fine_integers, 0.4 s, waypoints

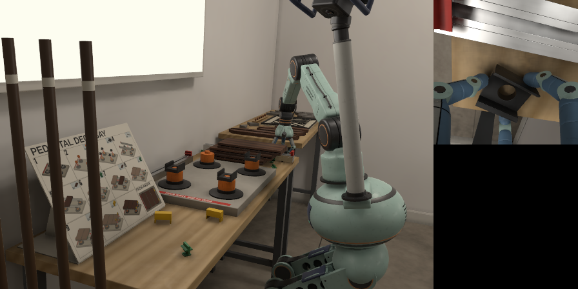R 252 -519 20, 1 0 -100, 94 -33 1, 54, tips 0 -34 146, 31 17 146, -31 17 146. Base. Camera -104 1478 499, 33 -92 -22, -94 -35 5
25191,-51870,2048,25613,18112,119,5352,0,-3368,14609,3101,1707,14599,-3101,1667,14612,0,0,0

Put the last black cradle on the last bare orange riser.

26469,-49611,10018,24656,19357,129,3875,0,-2360,14336,1437,895,14049,-1401,1067,14113,1,20,0
